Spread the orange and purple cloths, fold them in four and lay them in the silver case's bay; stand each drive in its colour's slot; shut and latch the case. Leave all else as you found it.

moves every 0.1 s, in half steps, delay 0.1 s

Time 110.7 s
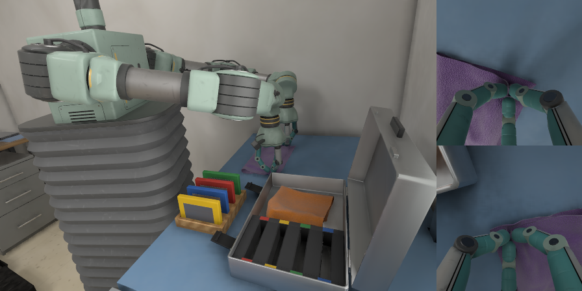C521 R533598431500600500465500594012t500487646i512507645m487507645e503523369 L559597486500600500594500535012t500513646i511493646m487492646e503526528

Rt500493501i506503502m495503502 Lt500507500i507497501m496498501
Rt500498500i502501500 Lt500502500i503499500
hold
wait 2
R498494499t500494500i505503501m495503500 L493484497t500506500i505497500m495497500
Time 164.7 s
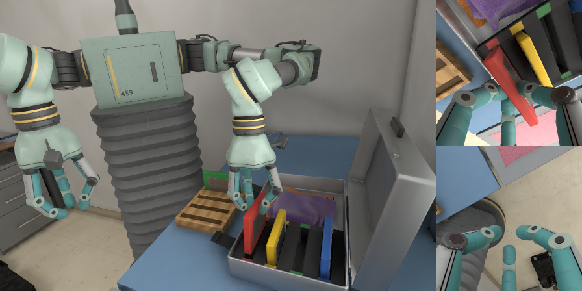C521 R425559341500600501401500487022t500481646i516510647m483509647e358485358 L507577351497599489590498457008t500518646i506494643m493495643e549515416

L493522492512500494500
L495528493512500494500t501475485i495516493m503516494
L495530496
L496522498504500497500
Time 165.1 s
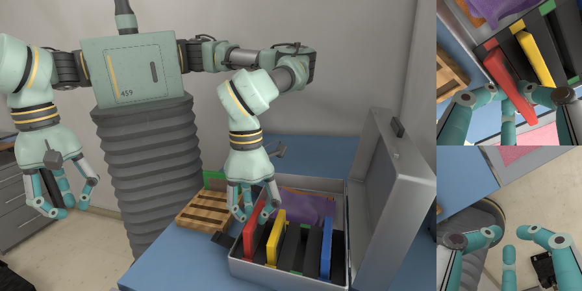C521 R425559341500600501401500487022t500481646i516510647m483509647e358485358 L506583349500600496590498457008t500518646i506494643m493494643e544517411

hold
hold
hold
L499496502t500487494i496506497m503505498
Lt500499500i499500500m501500500
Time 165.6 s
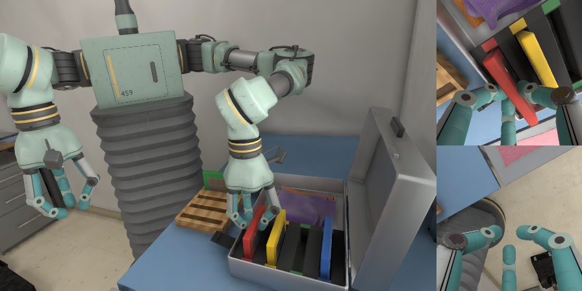C521 R425559341500600501401500487022t500481646i516510647m483509647e358485358 L506584349501600497590498457008t500518646i506494643m493494643e544517411

Lt500502500i501499500m499499500
Lt500503500i503499500m497499500
Lt500503499i504499499m496499499
Lt500504500i509496501m491497501
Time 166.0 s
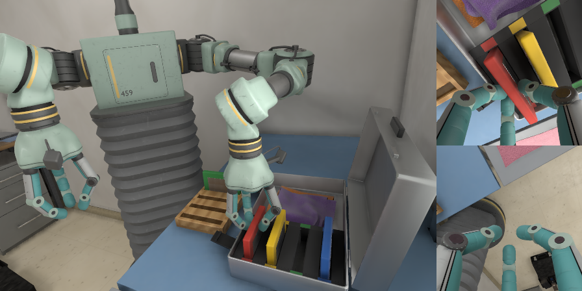C521 R425559341500600501401500487022t500481646i516510647m483509647e358485358 L506584349501600496590498456013t500522646i508492644m492493644e544517411

Lt500504500i510496502m491496502
Lt500501501i509497503m491496503
Li506498502
Lt500499500
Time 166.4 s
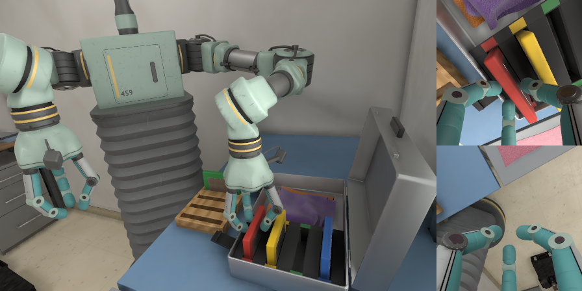C521 R425559341500600501401500487022t500481646i516510647m483509647e358485358 L506584349501600496590498457029t500525647i518489646m481489646e544517411

Lm498500501
Li501500500
Li501500500m499500500
R501498503500498500500 L498496504t500501500i502499500m498499500
R501498503500492500500 L500486504500502500500
R498498504500484500500 L498474508500508500500t500501500
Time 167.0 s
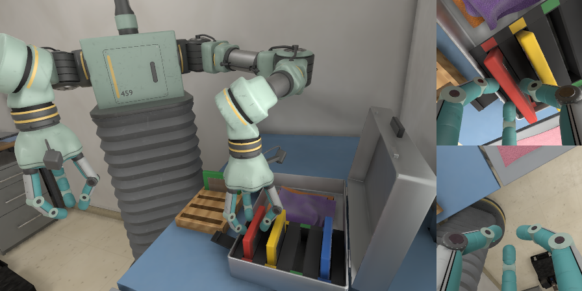C521 R425559341500600501401500486022t500481646i516510647m483509647e359485358 L506584349501600496590498456032t500524646i521488646m479488647e544517411

R498496504498472499500 L496458518500518500500
R498496504498460499500 L492446530501532498500
R499498502500446500500 L486444547501546498500
R499498502500438500500 L481450562503558499500
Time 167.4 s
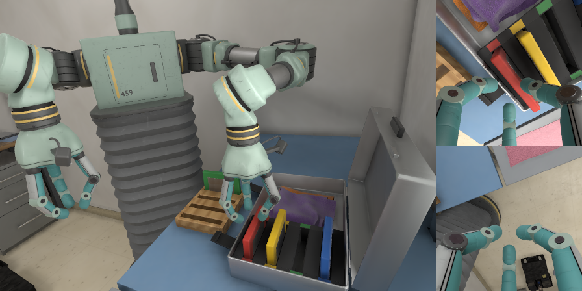C521 R425559341500600500406500467022t500481646i516510647m483509647e359484358 L506576353501600496583497444034t500525646i522487646m478487647e547511413

R499498502500434500500 L478466578503566499500
R501496503500434500500 L476480586503572499500
R499498502500432500500 L475492594503572499500
R499498502501432498500 L474498596503572499500
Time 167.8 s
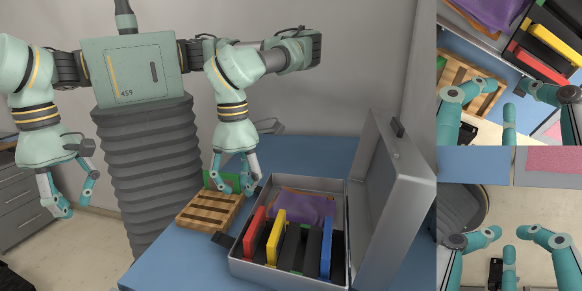C521 R425559341500600501428500430022t500481646i516510647m483509647e359482358 L501571368500600498551498414034t500525646i522487646m478487647e553506419

R499498502501432498500 L474500596503572499500
R499496502500434500500 L474502596503572499500
R499496502500434500500 L472504595503570499500
R499498502500434500500 L472506595503570499500
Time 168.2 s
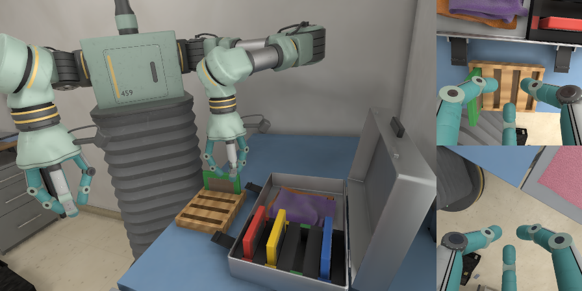C521 R425559341500600501465501406022t500481646i516510647m483509647e360481358 L497571386500600499505499400034t500525646i522487646m478487647e556504424

R499498502500438500500 L476506586502564501500
R499498502500448500500 L480504575502554501500
R499498502500462500500 L484504557502540501500
R499498502501474498500 L488502539502528501500
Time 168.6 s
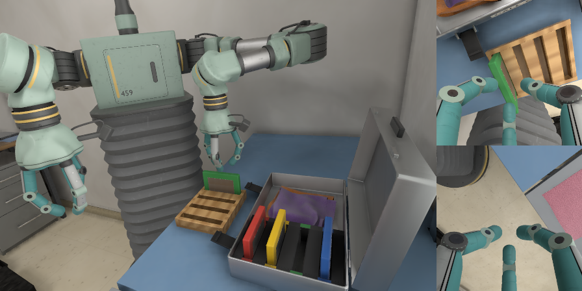C521 R425559341499600501505501400022t500481646i516510647m483509647e360480358 L492573402500600499463499407034t500525646i522487646m478487647e558504426

R499498502498486499500 L493500519
hold
L498498504501500498500
hold
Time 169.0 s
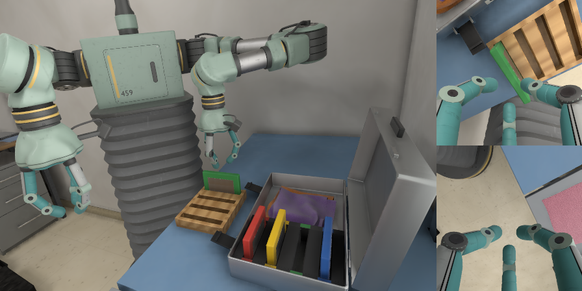C521 R425559341500600500512500401022t500481646i516510647m483509647e360480358 L492573405499600500458500409034t500525646i522487646m478487647e558504426

hold
L498510499
L498524499
L500540500
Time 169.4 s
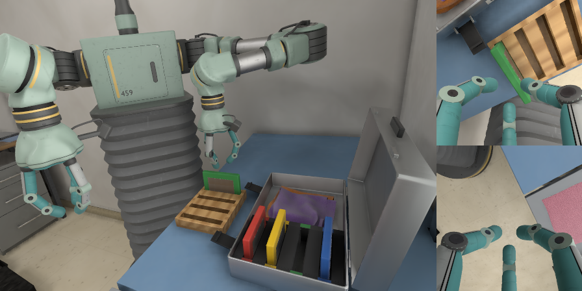C521 R425559341500600500512500401022t500481646i516510647m483509647e360480358 L492574404500600500458500409034t500525646i522487646m478487647e557505425

L499546502
L499542502
L499530502
L499514502
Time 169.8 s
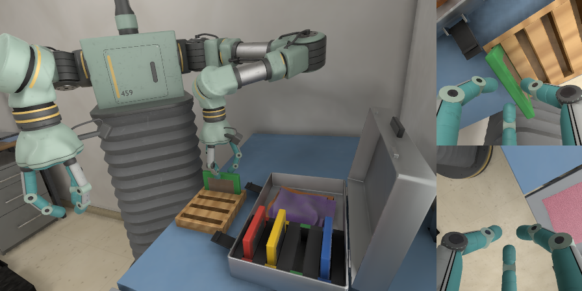C521 R425559341500600500512500401022t500481646i516510647m483509647e360480358 L492583404500600500458500409034t500525646i522487646m478487647e557511425

hold
hold
hold
Lt500492500i493504500m508504500
Lt500498499i498502499m503502499
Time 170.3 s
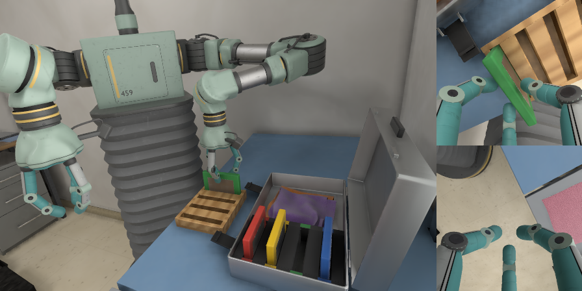C521 R425559341500600500512500401022t500481646i516510647m483509647e360480358 L492584404500600500458500409028t500522647i519489647m481489647e557511425

Lt500491497i489507495m512507495
Lt500496500i496502500m505503500
Lt500498501i498501501m502501501
Lt500504501m495498502
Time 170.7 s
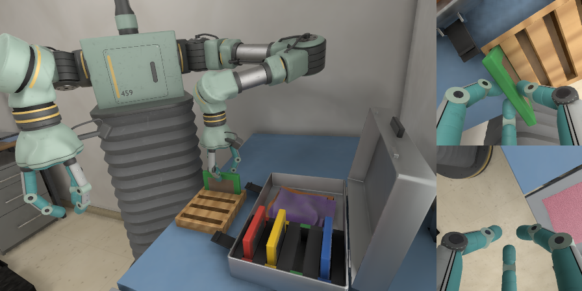C521 R425559341500600500511500401022t500481646i516510647m483509647e360480358 L492584404500600500458500409019t500519647i515491646m486491646e557511425

Li498502501
Lt500492497i492505496m509506496
Lt500482493i483510490m521512489
Lt500477489i477514483m528516482
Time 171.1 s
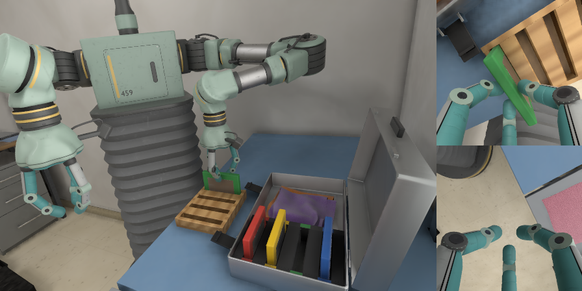C521 R425559341500600500512500401022t500481646i516510647m483509647e360480358 L492584404500600500458500409013t500518646i510492644m490493645e557511425

Lt500479489i481513485m520514485
Lt500478488i485514488m514514488
Li487514489m513514489
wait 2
L499488502
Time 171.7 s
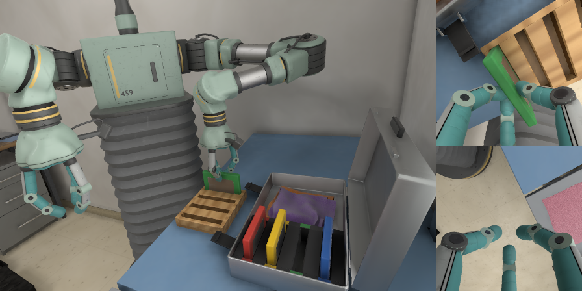C521 R425559341500600500512500401022t500481646i516510647m483509647e360480358 L492584404500600500458500409008t500517646i506493643m494493643e557511425

L499478502500498500500i488515489m512515489
L500458500500494500500
L501440498499490502500
L503418493497478501500i489516489m511516489e508448506
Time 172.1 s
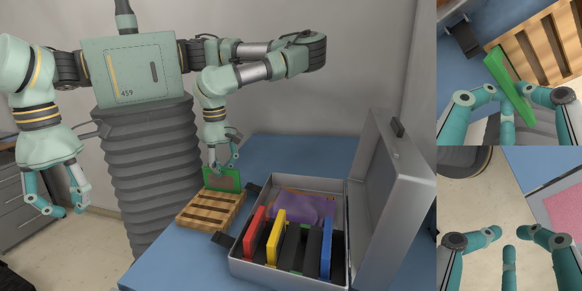C521 R425559341500600500512500401022t500481646i516510647m483509647e360480358 L492576404500600500462500407008t500517646i506493643m494493643e558507426

L510408485497466501500
L518414467497450501500
L530430446496440503500i490516490m510516490
L543454423496434503500
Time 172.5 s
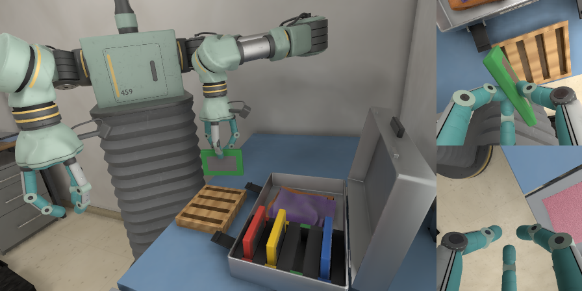C521 R425559341500600500512500401022t500481646i516510647m483509647e360480358 L495562398499600498489498401008t500518646i506493643m494493643e559498428

L556474407496432505500
L560490398496432505500i491516491m509516491
L563496393496432505500
L564496391497432505500t501477487m508516491
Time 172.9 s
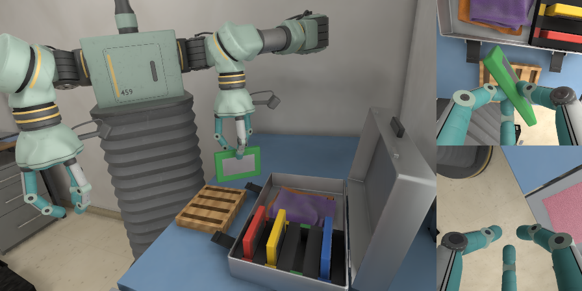C521 R425559341500600500512500401022t500481646i516510647m483509647e360480358 L508560376497600495539496408008t500518646i506494643m494494643e560499429

L564496391497432505500t500479489i484512487m517513486
L563496393497432505500
L560500393496434505500
L557510399496438505500
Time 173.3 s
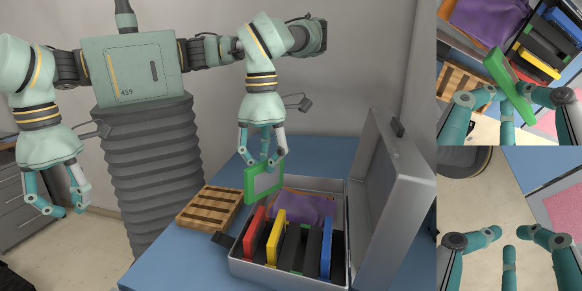C521 R425559341500600500512500401022t500481646i516510647m483509647e360480358 L518560357496600493571498430008t500517646i506493643m494493643e556501423

L552522410496444505500
L540536430497456505500
L527544453496468503500
L512544475497482501500
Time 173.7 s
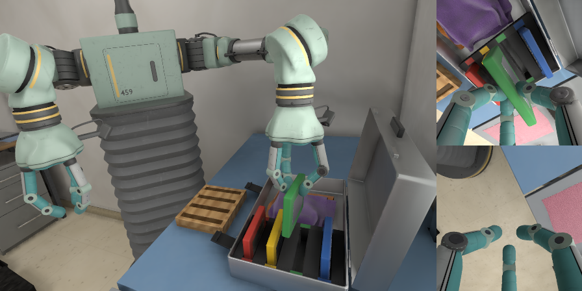C521 R425559341500600500512500401022t500481646i516510647m483509647e360480358 L527566343495599491589501455008t500517646i506493643m494493643e551506416

L504534491
L498518499
hold
hold
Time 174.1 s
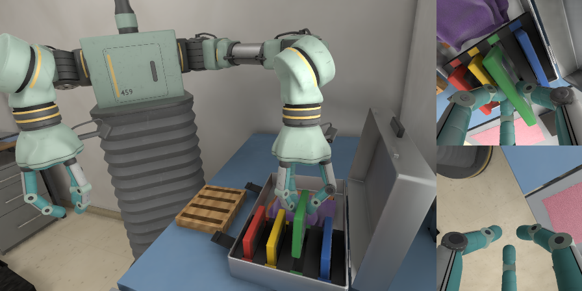C521 R425559341500600500512500401022t500481646i516510647m483509647e360480358 L527571341495599490591500458008t500517646i506493643m494493643e550509416

hold
L497502501497500496500
L497510501496500494500
L497516501496500494500
L499518502
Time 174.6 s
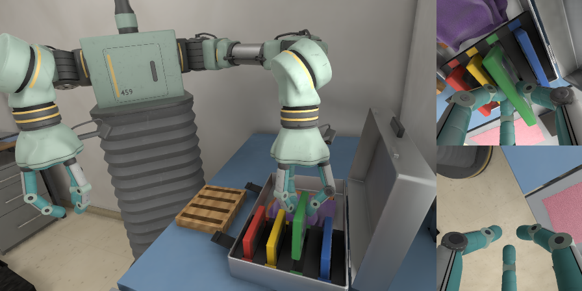C521 R425559341500600500511500401022t500481646i516510647m483509647e360480358 L527573341498599488591497458008t500517646i506493643m494493643e550511416

L499514506
L502510510501500498500
L499508506505500498500
L497512501508500497500
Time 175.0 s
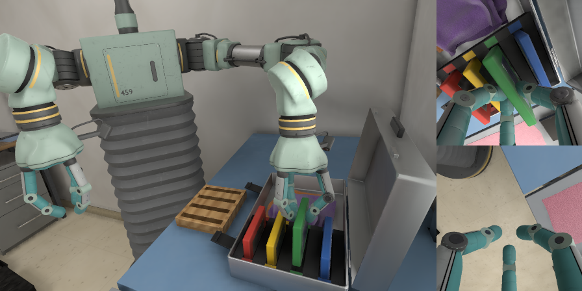C521 R425559341500600500512500401022t500481646i516510647m483509647e360480358 L528576342499599488591496458008t500517646i506493643m494493643e550512416

L494518495511500496500
L495522493512500494500
L493528492510500494500
L495530496507500495500
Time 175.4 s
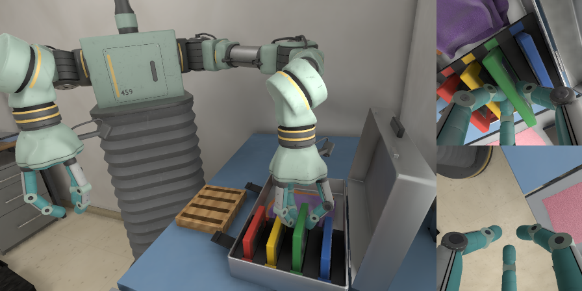C521 R425559341500600500512500401022t500481646i516510647m483509647e360480358 L527581340502600496591497458008t500517646i506493643m494493643e544513411

L496522498
hold
L499496502500500500500
hold
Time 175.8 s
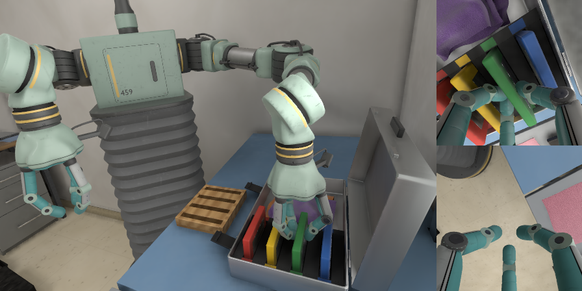C521 R425559341500600500512500401022t500481646i516510647m483509647e360480358 L526585340503600498591496458008t500517646i506493643m494493643e543515409

hold
L499498502t500489495i492507494m509507494
Lt500500501i499500500m501500500
Lt500501500i501499500m499499500
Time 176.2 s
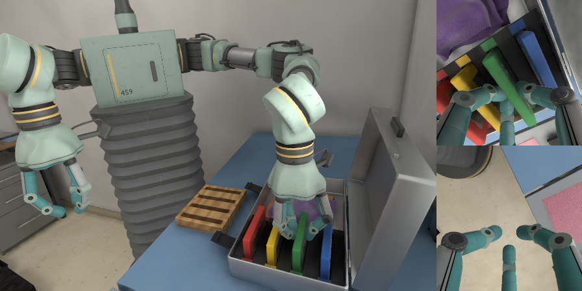C521 R425559341500600500512500401022t500481646i516510647m483509647e360480358 L527585340503600498591496458008t500518646i506493643m494493643e542515409

Lt500502499i502499500m498499500
Lt500503499i503499500m497499500
Lt500505500i507497501m492497501
L498496504t500505500i510497502m489497502
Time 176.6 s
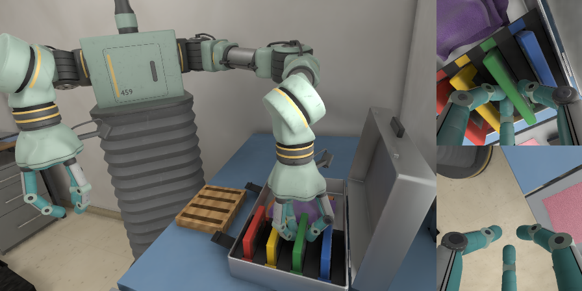C521 R425559341500600500511500401022t500481646i516510647m483509647e360480358 L527584339503600498591496458014t500521646i509491643m492491644e542515409

Lt500502500i510497502m490497502
Li507499502
Lm496499501
Li502500501
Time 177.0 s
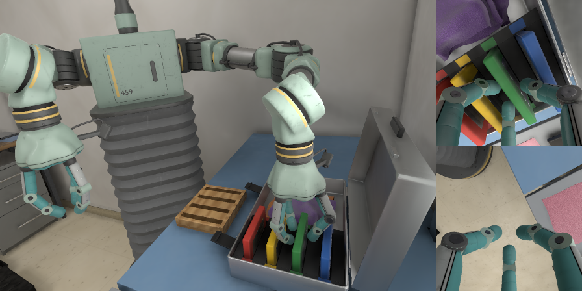C521 R425559341500600500511500401022t500481646i516510647m483509647e360480358 L526584340503600498591496458030t500524646i519488646m481488646e542515409

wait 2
Rt500503500i500500501m500500501 Li501500500
Rt500516500i499500504m501500504
Rt500535494i497501506m502499506
Rt500544487i496502506m500499507
